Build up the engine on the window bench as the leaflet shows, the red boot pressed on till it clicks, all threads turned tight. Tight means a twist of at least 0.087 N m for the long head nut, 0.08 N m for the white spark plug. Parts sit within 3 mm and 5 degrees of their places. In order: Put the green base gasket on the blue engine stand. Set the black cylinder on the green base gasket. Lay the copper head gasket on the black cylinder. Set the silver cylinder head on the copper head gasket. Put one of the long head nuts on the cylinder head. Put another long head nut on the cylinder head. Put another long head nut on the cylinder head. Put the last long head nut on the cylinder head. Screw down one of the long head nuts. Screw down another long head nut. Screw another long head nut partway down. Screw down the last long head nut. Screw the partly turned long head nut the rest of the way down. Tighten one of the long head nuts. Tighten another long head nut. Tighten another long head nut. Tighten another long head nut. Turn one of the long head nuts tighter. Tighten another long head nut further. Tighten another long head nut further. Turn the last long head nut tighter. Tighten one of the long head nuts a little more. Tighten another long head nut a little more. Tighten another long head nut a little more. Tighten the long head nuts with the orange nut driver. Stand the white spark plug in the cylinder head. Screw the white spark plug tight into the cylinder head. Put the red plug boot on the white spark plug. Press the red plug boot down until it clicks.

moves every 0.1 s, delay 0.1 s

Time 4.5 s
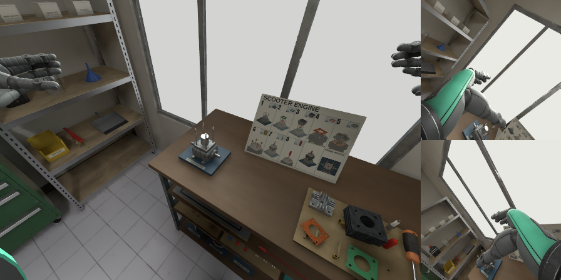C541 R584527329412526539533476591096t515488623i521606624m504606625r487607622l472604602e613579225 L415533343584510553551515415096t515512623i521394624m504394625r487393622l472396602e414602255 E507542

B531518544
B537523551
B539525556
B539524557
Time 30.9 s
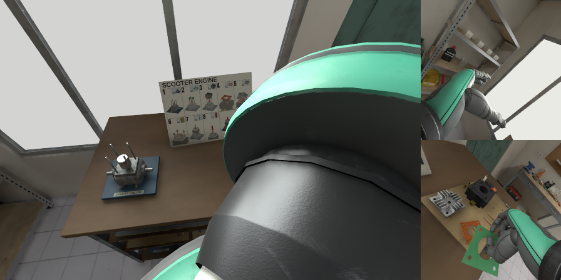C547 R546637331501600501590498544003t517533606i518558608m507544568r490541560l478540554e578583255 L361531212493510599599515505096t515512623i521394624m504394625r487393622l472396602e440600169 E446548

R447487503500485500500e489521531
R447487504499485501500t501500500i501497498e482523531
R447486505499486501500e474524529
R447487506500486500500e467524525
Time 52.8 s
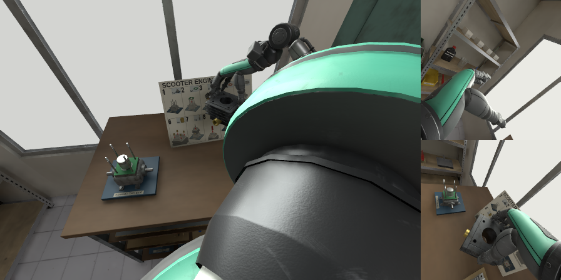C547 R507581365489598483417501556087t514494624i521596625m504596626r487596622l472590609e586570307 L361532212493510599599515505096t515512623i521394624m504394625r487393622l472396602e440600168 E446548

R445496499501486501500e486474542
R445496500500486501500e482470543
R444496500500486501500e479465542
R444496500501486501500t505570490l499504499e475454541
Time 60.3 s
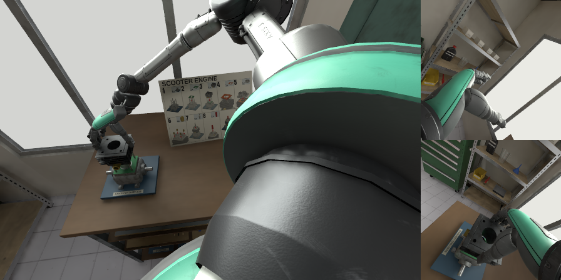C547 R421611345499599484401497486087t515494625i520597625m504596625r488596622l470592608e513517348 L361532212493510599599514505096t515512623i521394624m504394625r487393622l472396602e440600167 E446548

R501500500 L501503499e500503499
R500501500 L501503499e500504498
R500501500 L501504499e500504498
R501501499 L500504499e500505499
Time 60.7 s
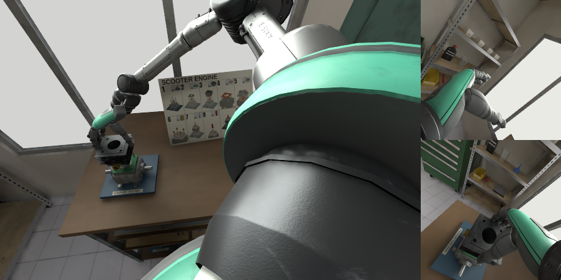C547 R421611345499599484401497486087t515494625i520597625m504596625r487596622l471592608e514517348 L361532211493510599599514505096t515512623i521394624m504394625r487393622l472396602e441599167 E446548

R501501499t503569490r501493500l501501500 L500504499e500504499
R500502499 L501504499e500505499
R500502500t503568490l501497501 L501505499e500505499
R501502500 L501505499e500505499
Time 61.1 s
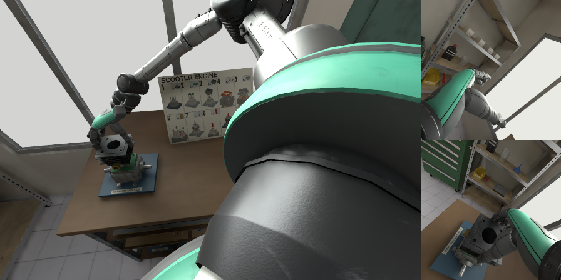C547 R421611345499599484401497486087t515494625i520597625m504596625r488596622l472592608e514517348 L361532211493510599599514505096t515512623i521394624m504394625r487393622l472396602e441599166 E446548

R501501500r500492501 L501504499e500505499
R501502499 L501504499e500505499
R501502499 L501505499e500505499
R501502500e502508502 L501505499e500505499
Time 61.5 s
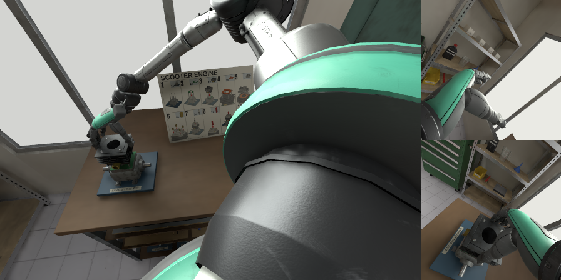C548 R421611345499599484401497486087t515494625i520597625m504596625r487596622l472590609e514517348 L362532211493510599599514505096t515512623i521394624m504394625r487393622l472396602e441599165 E446548

R501502500 L501504499e500505499
R501502500 L501504499e500505499
R501501500 L501504499e500505499
R501501500 L501504499e500504499
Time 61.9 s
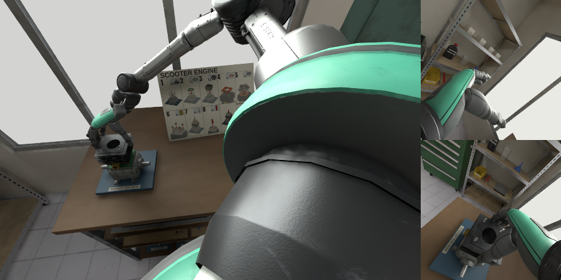C548 R422611345499599484401497485087t515494625i520597625m504596625r487596622l472589609e515518349 L362532211493510599599514505096t515512623i521394624m504394625r487393622l472396602e442599165 E446548

R501501499i500462498r501492500l498500500 L501504500e500504499
R501501499 L501504500e500504499
R501501500 L501503499e500504499
R501501500 L501503499e500503499
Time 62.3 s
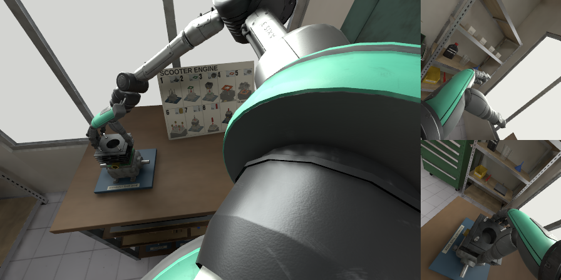C548 R422611345499599484401497486087t515494625i521597625m504596625r487596622l472589609e515517349 L362532211493510599599514505096t515512623i521394624m504394625r487393622l472396602e442599164 E446548

R501500500 L501503499e500503499
R501500500 L501503499e500503500
R501500500 L501502499e500503500
Le500502499
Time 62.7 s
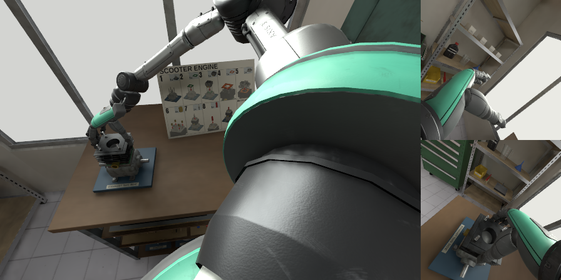C548 R422611345499599484401497486087t515494625i521597625m504596625r487596622l471588610e515517349 L362531211493510599599514505096t515512623i521394624m504394625r487393622l472396602e442599164 E446548

R501499499e504506502 L501501499
R501500499e503506502 L501501499
R501500500e500504501 L501501500
Re499501500 L501501500
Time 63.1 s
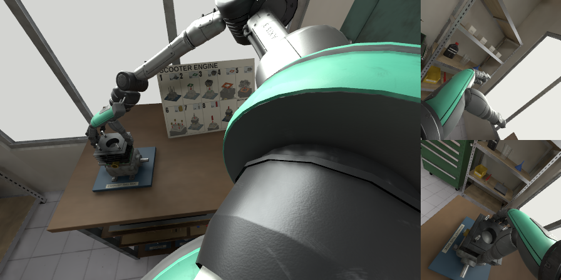C548 R422610345499599485401497486087t515494625i521597625m504596625r487596622l471589610e516518349 L362531211493510599599515505096t515512623i521394624m504394625r487393622l472396602e442599164 E446548

R500497500 L500499500
hold
hold
L501500499
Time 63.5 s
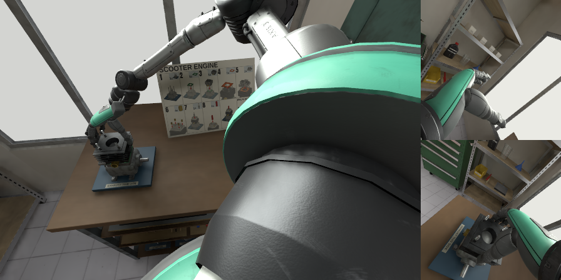C548 R422610345500599485401497485087t515494625i521597625m504596625r487596622l471589610e516518349 L362531211493510599599514505096t515512623i521394624m504394625r487393622l472396602e442599163 E446548

hold
R500500499t502562493i500465498m501481498l499502499 L501500499
Rt500529502i500484501m500491500r501496500l499501500
Rt500499500i500501500m500500501r500501500l500501500
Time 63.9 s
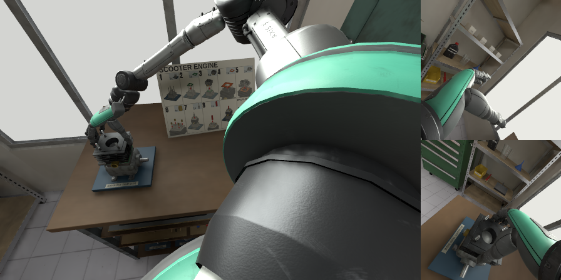C548 R422610345499599485401497486087t515494625i521597625m505596625r488596622l472589609e516518349 L362531211493510599599515505096t515512623i521394624m504394625r487393622l472396602e442599163 E446548

Rm500501500r500501500
Rt500499500i500501500m500501500r500502500l500502499
R501500500t500501500i500502500m500502500r500502500
Rt500499500i500503501m500504500r500504500l499505498
Rt500492496i500511497m500513498r500511498l500512495
Rt500488494m500512497r500511497l498521490
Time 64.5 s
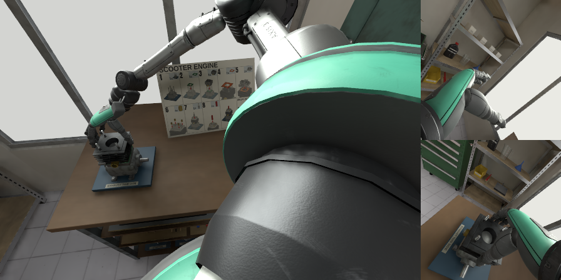C548 R422610345499599485401497486095t515490624i521601625m504600626r488600622l472589609e516518349 L362531211493510599599515505096t515512623i521394624m504394625r487393622l472396602e442599164 E446548

Rt500493496m500508497l500515492
Rt500499500i500502499l501506496
Rl500505497
Rl500503498
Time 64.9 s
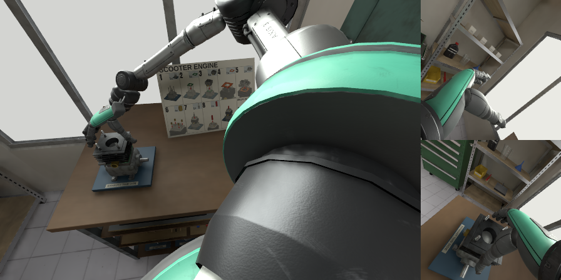C548 R422610345499599484401497485096t515481619i521610622m504611623r487611619l473604602e516518349 L362531211493510599599515505096t515512623i521394624m504394625r487393622l472396602e442599164 E446548

Rt500501500
Rl499503498
Rl499504497
hold
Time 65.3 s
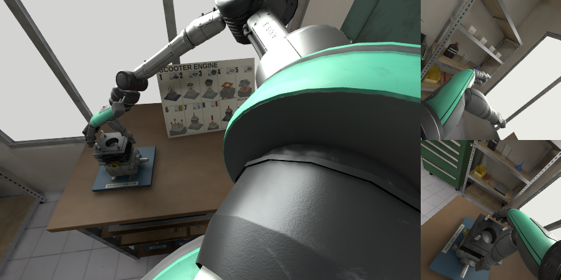C548 R422610345499599484401497486096t515483621i521610622m504611623r487611619l473606601e516518349 L362531211493510599599515505096t515512623i521394624m504394625r487393622l472396602e442599164 E446548

R500492500
R501482500l499503498
R501479499
R501482499
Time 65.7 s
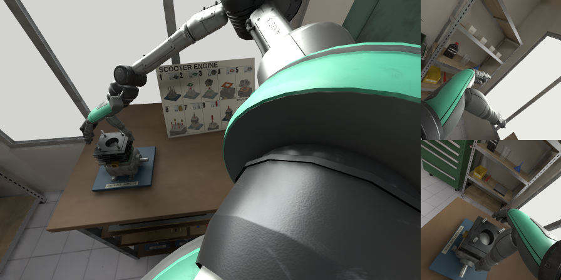C548 R422605345499599484401497486096t515483621i521610622m504611623r487611619l472607600e517516349 L362531211493510599599515505096t515512623i521394624m504394625r487393622l472396602e442599163 E446548

R500488500
Rl500501499
R500499500
hold
Rl499503498
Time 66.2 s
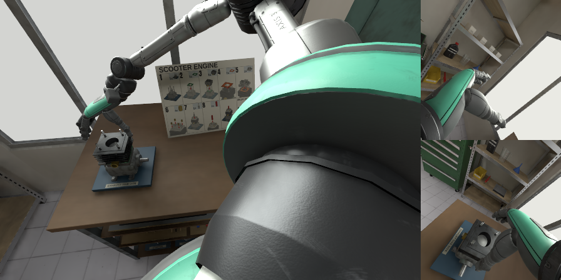C548 R422601344499599485401497486096t515483621i521610622m504611623r487611619l473607601e518513348 L362531211493510599599515505096t515512623i521394624m504394625r487393622l472396602e442599163 E446548

hold
R500500500l499503498
Rl500500499
hold
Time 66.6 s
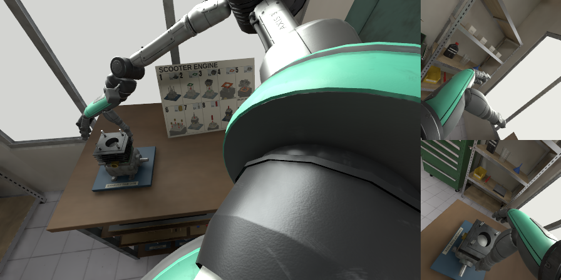C548 R422601345499599484401497486096t515483621i521610622m504611623r487611619l472609599e518513348 L362531211493510599599515505096t515512623i521394624m504394625r487393622l472396602e442599164 E446548

R500500500
Rl499503498
hold
R500499500 L500499500
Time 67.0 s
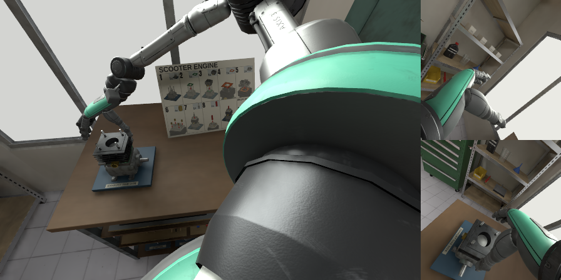C548 R422601345499599484401497486096t515483621i521610622m504611623r487611619l472607600e518513348 L362531211493510599599515505096t515512623i521394624m504394625r487393622l472396602e442599164 E446548

R500493500l500501499e506503503 L500493500e502492499
R501483500e511502505 L500484500e503483497
R501476501e509491503 L501476500e502476496
R501476501e502481500 L501476499e501476497
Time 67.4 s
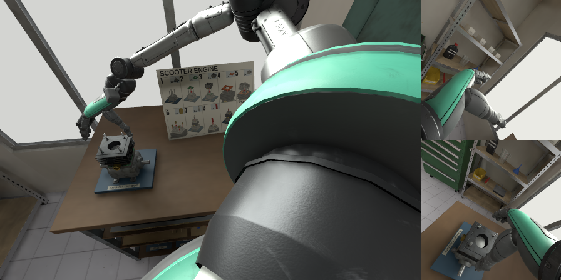C548 R422601345499599485401497485096t515483621i521610622m504611623r487611619l473607600e520518350 L362530211493510599599515505096t515512623i521394624m504394625r487393622l472396602e441600163 E446548

R500477500l499503498e499477499 L500477499e501477497
R500482500e498478499 L499482500e503479498
R500490500e498485500 L499489501e506484500
R500497500l499501499
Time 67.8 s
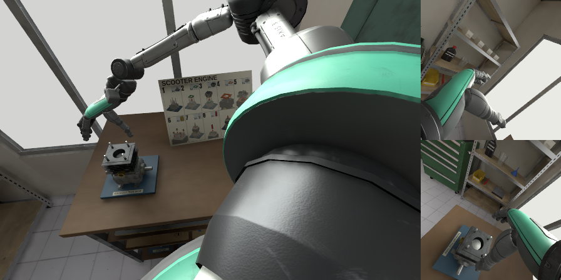C547 R421601346499599485401497486096t515483621i521610622m504611623r487611619l472608600e520519350 L361531211493510599599515505096t515512623i521394624m504394625r487393622l472396602e441599162 E446548

hold
hold
Rl499503498
hold
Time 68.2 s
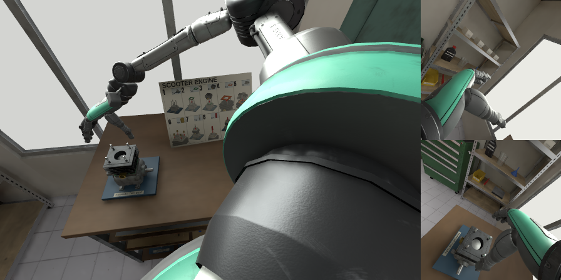C547 R421603345499599484401497486096t515483621i521610622m504611623r487611619l472606601e519519350 L361532212493510599599514505096t515512623i521394624m504394625r487393622l472396602e442598162 E446548

hold
R502498502l500501499
R505497505501500500500
R508496508
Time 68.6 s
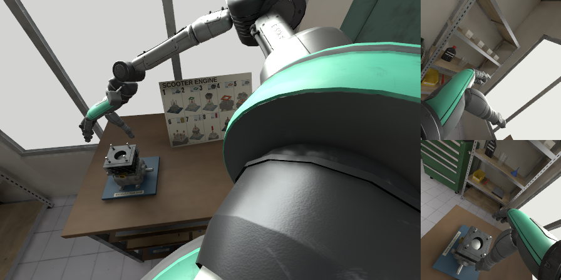C547 R421602346499599485401497485096t515483621i521610622m504611623r487611619l472608600e520519350 L361532212493510599599514505096t515512623i521394624m504394625r487393622l472396602e442598163 E446548

R512494512501499501500
R515492515502499501500
R520491518503499501500e524506502
R524491520503499501500e529507501
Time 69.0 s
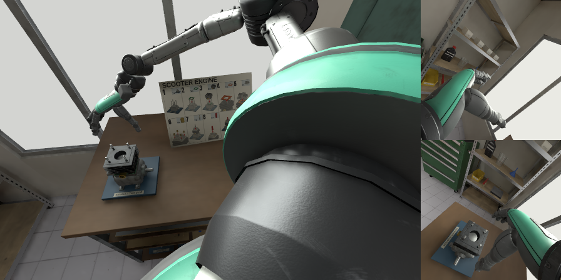C547 R427599352498599487401496484096t515483621i521610622m504611623r487611619l473606601e526519351 L361532212493510599599515505096t515512623i521394624m504394625r487393622l472396602e442598162 E446548

R528491522504499501500e531508500
R531490524504499501500e534509498
R535489525504500501500e537511496
R539491525505500501500e540513493
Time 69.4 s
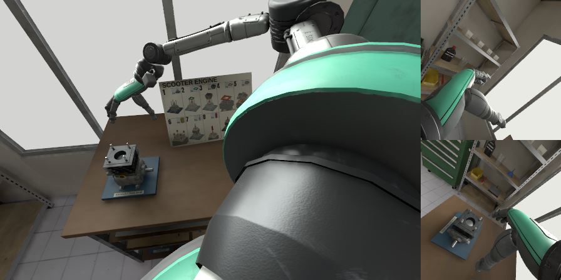C547 R439595362496600493402495483096t515483621i521610622m504611623r487611619l473606601e539522351 L361532212493510599599515505096t515512623i521394624m504394625r487393622l472396602e442598162 E446548

R542491525506500501500e539515491
R546494523506500500500e542519487
R549495522506500500500
R552498521506500500500
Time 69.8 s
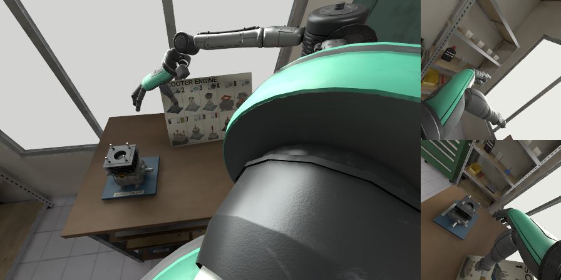C547 R458592372494600501402494482096t515483621i521610622m504611623r487611619l473606601e557529347 L361532212493510599599515505096t515512623i521394624m504394625r487393622l472396602e442598162 E446548

R554501518506501500500
R555503515506502499500
R556506512505503498500
R557509508505503498500
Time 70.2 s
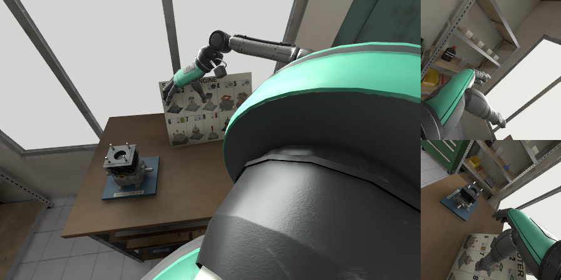C547 R480593380494599510401495483096t515483621i521610622m504611623r487611619l473606601e574542336 L361532212493510599599515505096t515512623i521394624m504394625r487393622l472396602e442598162 E446548

R556513503505503497500e524535463
R555516499504504497500e519536461
R553519495502505497500e514537459
R551522491501506497500e508537458
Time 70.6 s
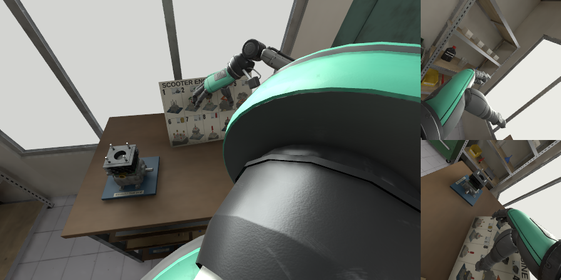C547 R504598381497599517401499488096t515483621i521610622m504611623r487611619l473606601e585558320 L361532212493510599599515505096t515512623i521394624m504394625r487393622l472396602e442598162 E446548

R548524487499507497500e503535457
R544526483497508498500e499533457
R541528480495509499500e495530457
R537530477493511500500e492528458
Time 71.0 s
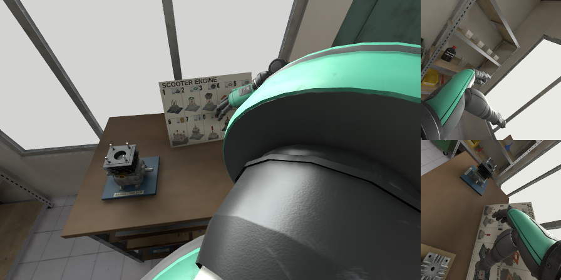C547 R524609375500599515400501499096t515483621i521610622m504611623r487611619l473606601e587573301 L361531212493510599599515505096t515512623i521394624m504394625r487393622l472396602e441598162 E446548

R532529474492511501500e489524460
R528530472491511502500e487521461
R524528472491511502500e486517464
R520527471491511502500e485514467
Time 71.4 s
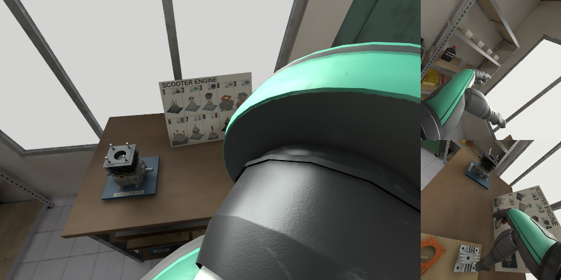C547 R538622363499600503401499516096t515483621i521610622m504611623r487611619l473606601e582584283 L361532212493510599599515505096t515512623i521394624m504394625r487393622l472396602e442598162 E446548

R516525471491510502500e485512470
R512522473492508502500e485510473
R509519475493507502500e486508477
R506516478494506502500e488506480
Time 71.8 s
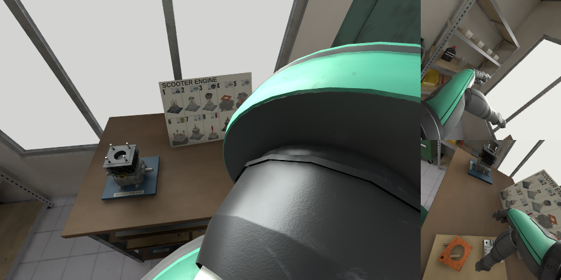C547 R544632351495600492404498530096t515483621i521610622m504611623r487611619l473606601e575590270 L361532212493510599599515505096t515512623i521394624m504394625r487393622l472396602e442598163 E446548

R505513481495505502500e489504484
R503510485495504501500e491503488
R502507489496503501500e494502492
R501505494
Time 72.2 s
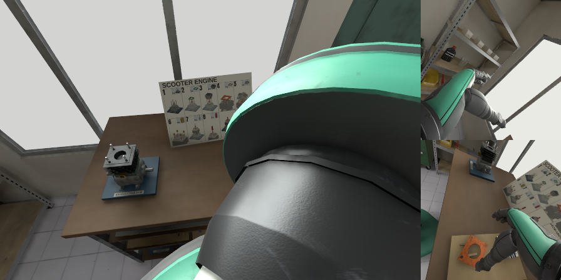C547 R545637343492598485407498537096t515483621i521610622m504611623r487611619l473606601e571592262 L361532212493510599599515505096t515512623i521394624m504394625r487393622l472396602e442598163 E446548

L500500500
R500500499
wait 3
Ri499500500m500496501
Rt500502501i497498501m499477499r500485502l499501499
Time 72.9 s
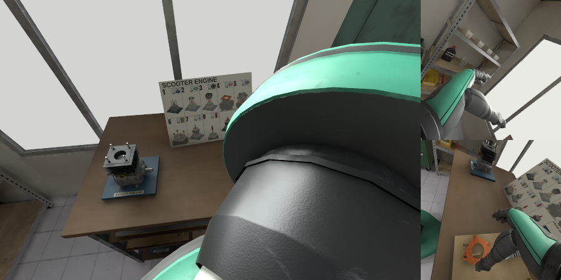C547 R545638341491598484407498537096t515483621i521610622m504611623r487611619l473606601e570592261 L361532212493510599599515505096t515512623i521394624m504394625r487393622l472396602e442598162 E446548

Rt501503502i496497502m500449483r500454495l502471507
Rt500504502i495496501m502441461r502434468l505441492
Rt500504502m503458455r503446451l506436465
Rm502482469r502474457l504462454
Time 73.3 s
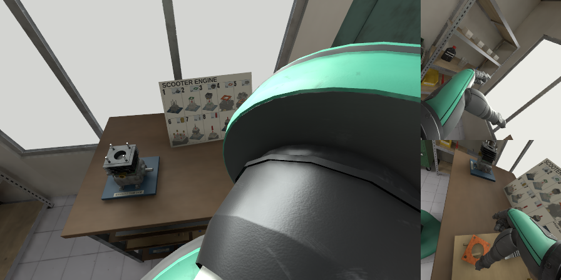C547 R545638341491598484407498537084t515485622i517607623m504561607r487565613l474576608e570592261 L361532212493510599599515505096t515512623i521394624m504394625r487393622l472396602e442598162 E446548

Ri500502499r501495479l502490469
Rm500499495l500501488
Rt500501500i500499500r500501495l501501494
R500507500t500506501i500493500
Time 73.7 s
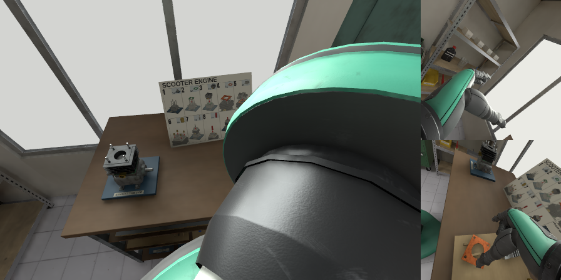C547 R546638341491598484407498537069t515488623i515602625m506543576r490540571l479539564e570592261 L361532212493510599599515505096t515512623i521394624m504394625r487393622l472396602e442598162 E446548

R500517500t500512501i500490500r500500496
R500524500t500514500
R500526500t500513495i500491491
R500522500t500512489i500488484
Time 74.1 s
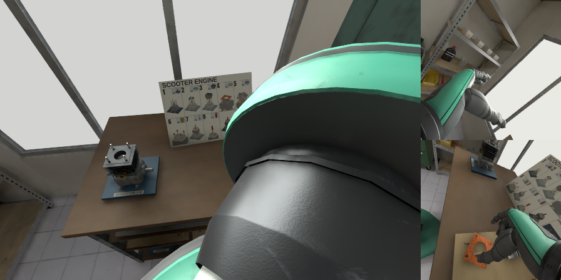C547 R546644341491598484407498537053t515499624i516591626m506544574r490540566l479539559e569593261 L361532212493510599599515505096t515512623i521394624m504394625r487393622l472396602e442598162 E446548

R500516500t501512483i501489483
R500509500t501510487i501490490
Rt501511492i501491496
Rt499504499i500498499
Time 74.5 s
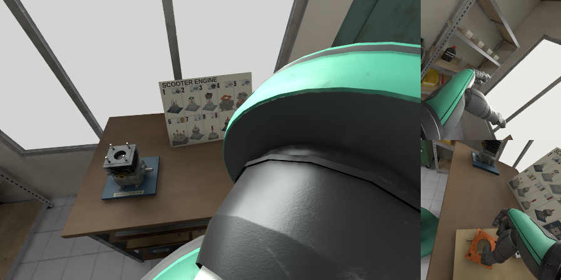C547 R545652341491598484407498537030t517515609i516577608m506544574r490540566l479539559e567594262 L361531212493510599599515505096t515512623i521394624m504394625r487393622l472396602e442598162 E446548

Rt501514496i502488495m500500498r500501498l500500499
Rt500502499i500497500m500500501r500501500l500500501
Rt501501499i500498501m500500501l500500501
Rt500498501r500500501l500500501
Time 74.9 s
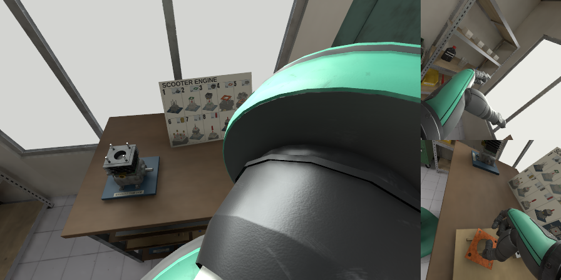C547 R546652341491598484407498537014t517526605i518566605m506544573r490541565l479539559e567594262 L361531212493510599599515505096t515512623i521394624m504394625r487393622l472396602e442598162 E446548

R500501501t500506499i501493498m500500499r500500499l500500499
R499504502t500501500i500501500m500500499r500499500l501500500
R499505502m499500500
R499505502501500500500t500497501m500500501l500500501
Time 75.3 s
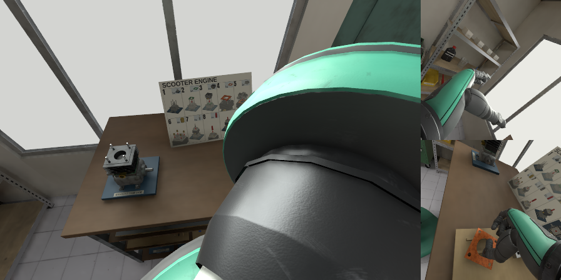C547 R545652342491598484407498537012t517527606i518565606m506543574r490540566l479539559e567594262 L361532212493510599599515505096t515512623i521394624m504394625r487393622l472396602e442598163 E446548

R499505502
R499505502
R499505502
R499505501501500500500
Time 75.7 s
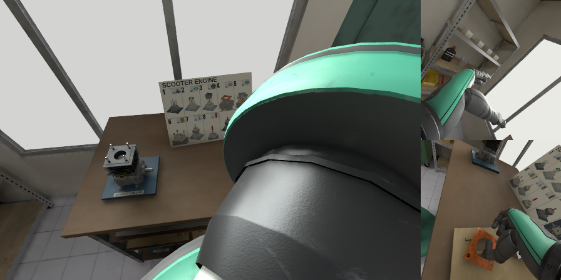C547 R545655343491598485407497537017t517524606i517570607m506543574r490540566l478539560e567595263 L361532212493510599599515505096t515512623i521394624m504394625r487393622l472396602e442598162 E446548

R500505501
R500505500
R500504500
R500504500
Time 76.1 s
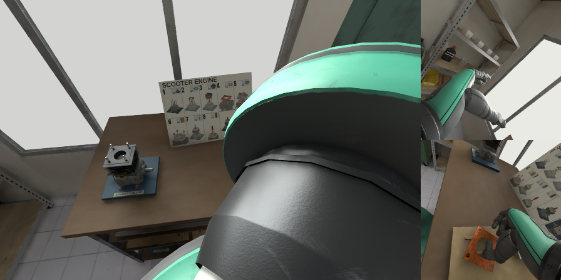C547 R545657343491599485407497537017t517524606i517570607m506543575r490540566l478539560e566595263 L361532212493510599599515505096t515512623i521394624m504394625r487393622l472396602e442598162 E446548

R500505500
R500505500
R500505500
hold
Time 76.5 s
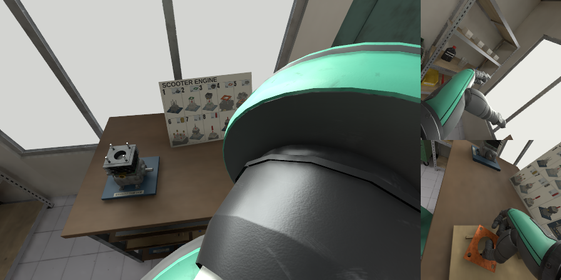C547 R545659343491599485407497537017t517524606i517570607m506543575r490540566l478539560e566596264 L361532212493510599599515505096t515512623i521394624m504394625r487393622l472396602e442598162 E446548

R500499500
hold
hold
hold
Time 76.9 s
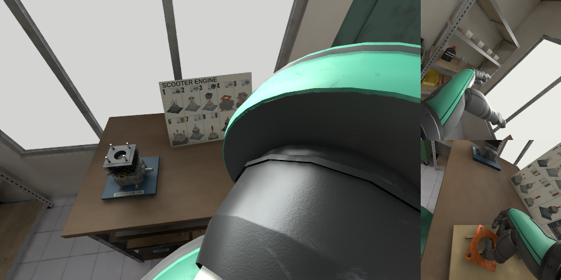C547 R545659343491599485407497537017t517524606i517570607m506543575r490540566l478539560e566596264 L361532212493510599599515505096t515512623i521394624m504394625r487393622l472396602e442598162 E446548

R500500500
hold
Rt500505500i500496500
hold
R499501500i501495500
R499502500i501495500
